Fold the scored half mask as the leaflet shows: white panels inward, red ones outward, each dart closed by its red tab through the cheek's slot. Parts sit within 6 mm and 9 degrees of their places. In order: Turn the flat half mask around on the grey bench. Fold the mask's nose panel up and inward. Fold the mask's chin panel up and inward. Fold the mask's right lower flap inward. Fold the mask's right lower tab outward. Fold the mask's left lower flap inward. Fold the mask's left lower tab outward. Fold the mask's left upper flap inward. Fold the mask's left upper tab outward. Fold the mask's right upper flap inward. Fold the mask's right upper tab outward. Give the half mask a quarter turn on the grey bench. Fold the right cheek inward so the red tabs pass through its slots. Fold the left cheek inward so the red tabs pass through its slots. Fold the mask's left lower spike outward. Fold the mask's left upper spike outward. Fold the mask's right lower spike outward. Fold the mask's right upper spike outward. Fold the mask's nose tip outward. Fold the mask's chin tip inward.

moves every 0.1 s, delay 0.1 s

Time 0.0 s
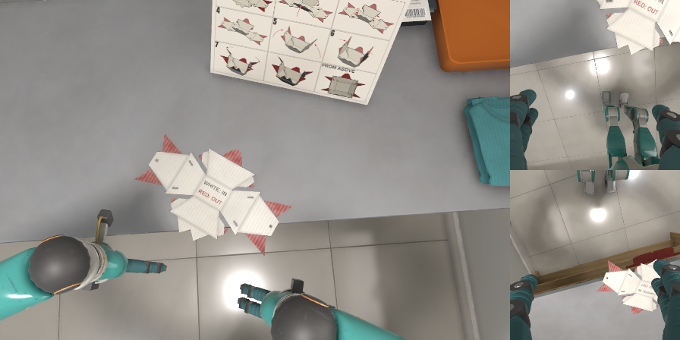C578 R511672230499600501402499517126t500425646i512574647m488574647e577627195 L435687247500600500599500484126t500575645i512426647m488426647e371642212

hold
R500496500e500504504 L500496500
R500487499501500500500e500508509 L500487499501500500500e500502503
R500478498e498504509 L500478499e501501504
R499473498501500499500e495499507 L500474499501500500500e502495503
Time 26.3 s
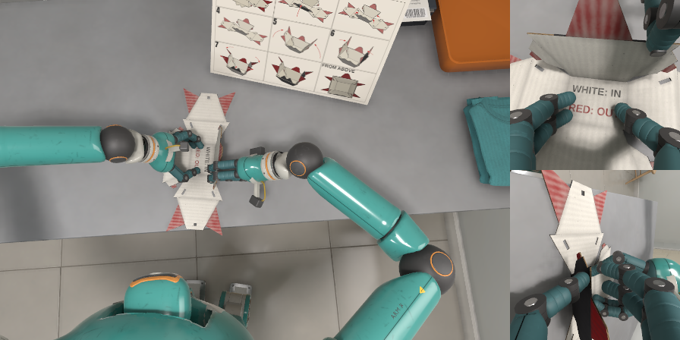C578 R476720295420560500440420500012t500485646i512515646m488515646e577683243 L461732309553584509503510400045t500531646i512470647m488467647e368647284

R483502501500500512500 Lt500505500m500496501
R486503500500500507500t500499500 Lm500496501
R490504501 Lm500497501
R494503501
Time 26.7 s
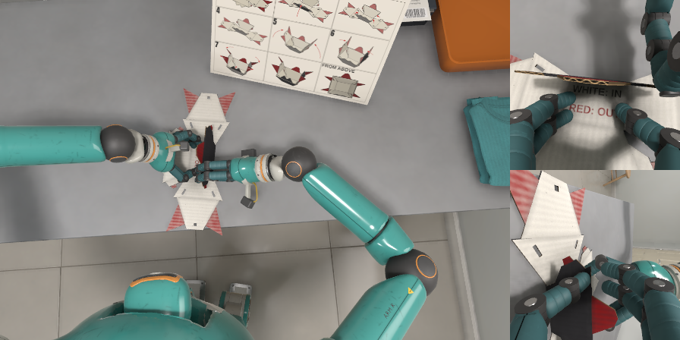C578 R468720295411546500454411500012t500486645i512515646m488515646e572691242 L461733309553584510503510401046t500532645i512470647m488467647e369647284

Rt500499500 Lt500499500i500502499m500501500
R500501500 L499510498t500495499i500504499m500504499
Rt500498500 Lt500492499i500506499m500507499
Lt500492499i500505499m500508499
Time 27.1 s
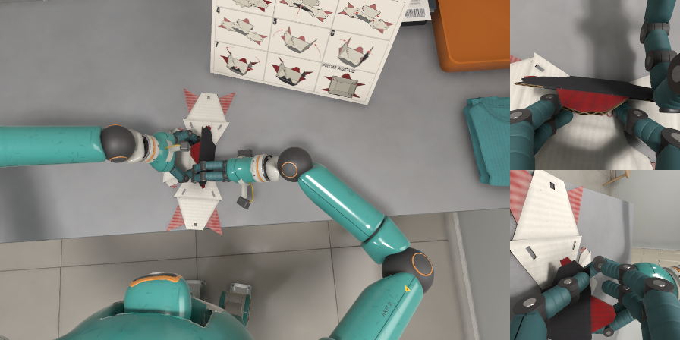C578 R467720295411546500454411500013t500485645i512515646m488515646e572691242 L461733309553584509503510400045t500531645i512472646m488467646e369647284

Rt500498501 Lt500493499
Lt500497500i500501500
R502500501 Lt500501501i500498501m500506501
R510498501500500497500 Lt500503501i500497501m500504501
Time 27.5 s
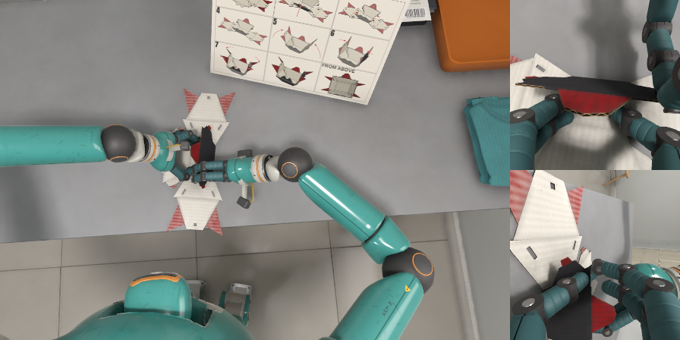C578 R467720295411546500454411500014t500484645i512515646m488515646e572691242 L462733310553584510502510401034t500524644i512477645m488469645e369647284

R518495501500500492500 Lt500504501i500496501
R522495501500500489500 Lt500505501m500503501
R523497501500500487500e512474504
R523499500499500487500t500501500e511475503 Lt500505501i500498500m500502501
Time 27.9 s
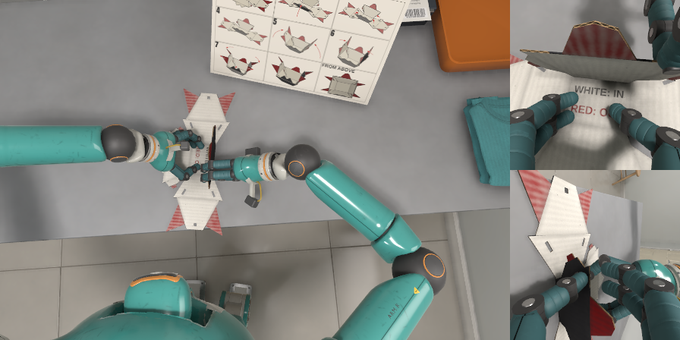C578 R474719295416555500445416500015t500483646i512515646m488515646e576685242 L461733310553584510503510401037t500525644i512473646m488469645e369647284

R523497501500500489500e510478501
R522494500500500492500
R520492500500500494500
R512495500
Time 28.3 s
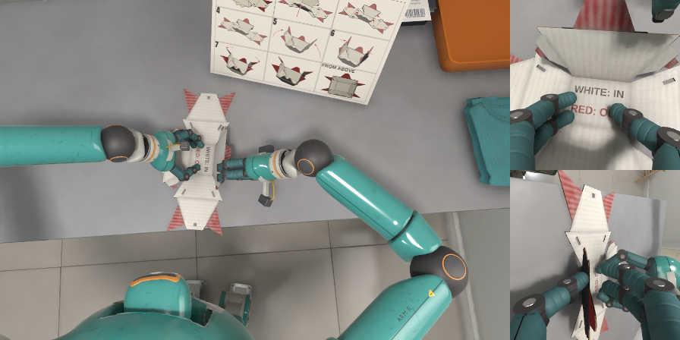C578 R484717295427568500432427500014t500484646i512515646m488515646e580675242 L461733310553584510503510401038t500526644i512471647m488469645e369647284

R504499501
hold
Lt500505501
R498501500499500499500
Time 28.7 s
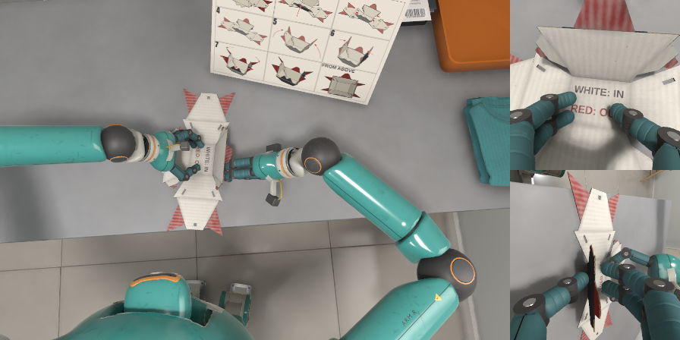C578 R487716295428570500430428500014t500484646i512515646m488515646e582673241 L461733310553584510503510401039t500526644i512471647m488469645e369647284

R491506499499504497500
R484511498500507496500
R484513498500506498500 Lm500501501
R486513499500503501500
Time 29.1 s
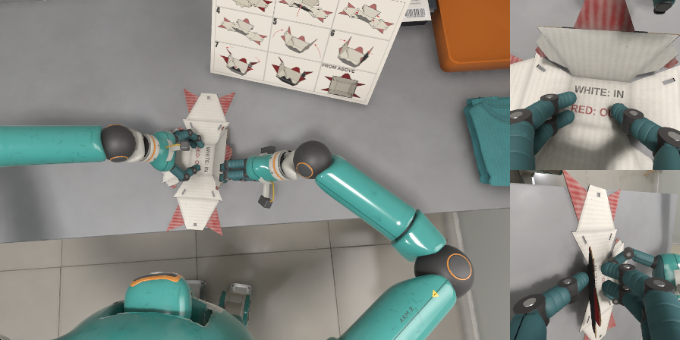C578 R484718295431572504428431504014t500484646i512515646m488515646e580674243 L461733310553584510503510401039t500527644i512471647m488469645e369647284

R488509501500501505500
R487502501501500509500
R486497502501500511500
R485495502501500512500
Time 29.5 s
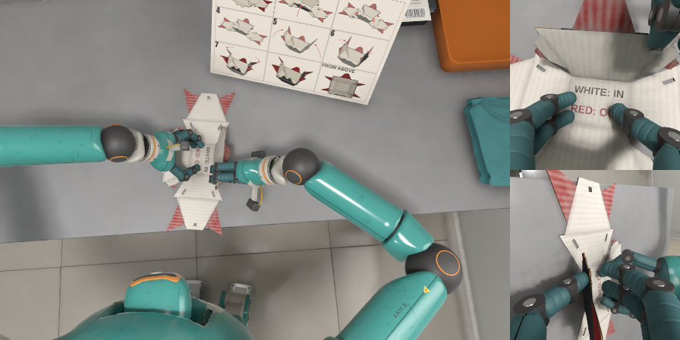C578 R478721295426567506433426506014t500484646i512515646m488515646e578679243 L461733310553584510503510401040t500527644i512471647m488469645e369647284

R484496502501500513500
R483498502501500512500
R483501502501501510500
R485503501501500508500
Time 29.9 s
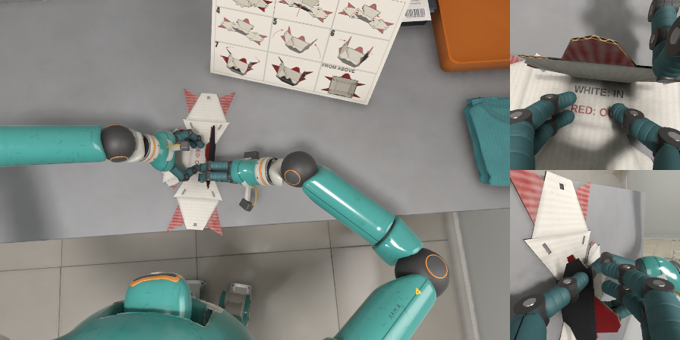C578 R470719295415553506447415505014t500484646i512515646m488515646e576686241 L461733310553584510503510401040t500527644i512471647m488469645e369647284

R488504501500500505500t500500499
R492504501
R495503501
hold
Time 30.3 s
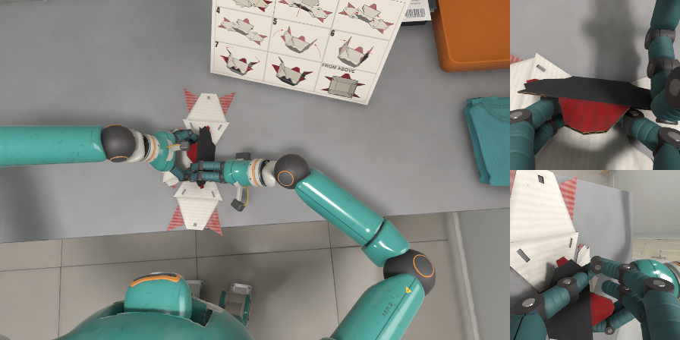C578 R465720296412546507454411504014t500484645i512515646m488515646e572692241 L461733310553584510503510401040t500527644i512471647m488469645e369647284

hold
hold
Rt500499501
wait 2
R501500500500500499500
R509497500500500497500t500499501e507488501
R518494499500500494500
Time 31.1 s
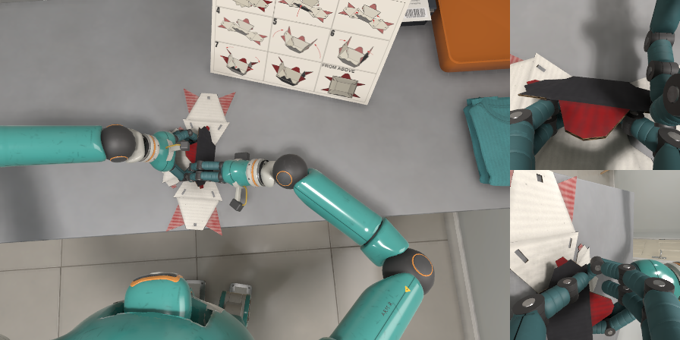C578 R465721296412547507453412505014t500484645i512515646m488515646e572691241 L461733310553584510503510401040t500527644i512471647m488469645e369647284

R522494499499500490500
R523497499498500488500
R522497499499500488500
R522495498499500488500t500501499
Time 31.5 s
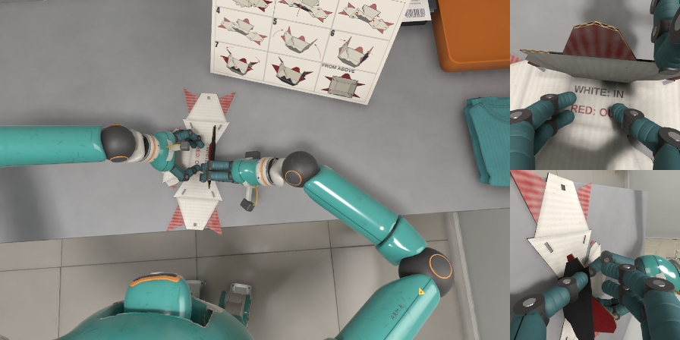C578 R474719295419558507442419505015t500483646i512515646m488515646e578682242 L461733310553584510503510401040t500527644i512471647m488469645e369647284

R522493498499500491500
R520492499499499494500
R512495500499499496500
R504498501
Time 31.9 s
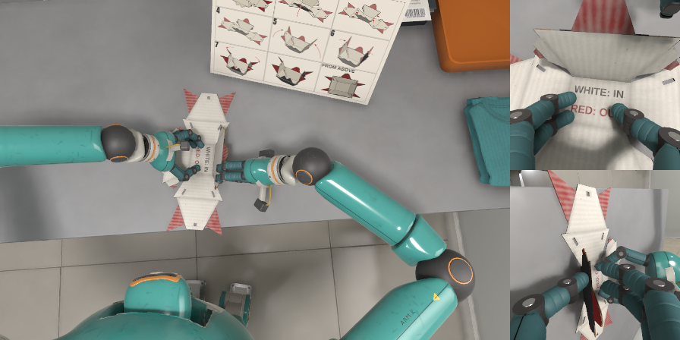C578 R483716294428569506431427506014t500484645i512515646m488515646e582674241 L461733310553584510503510401040t500527644i512471647m488469645e369647284

R500500501500500500500
hold
R501500501498503500500t500495500i500505500m500505500
R506497502489515499500t500486500i500513500m500513500 L498503497
